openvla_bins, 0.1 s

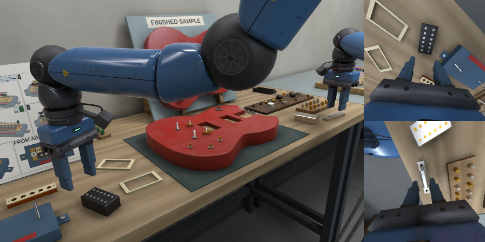R 549 -55 914, 5 94 35, -47 -28 83, 30. L -213 114 531, 5 94 35, -50 32 -80, 48. Base. Camera 340, -5 -94 -35

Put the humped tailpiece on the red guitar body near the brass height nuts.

128 134 130 128 128 128 80 128 128 128 128 128 128 130 128 128 128
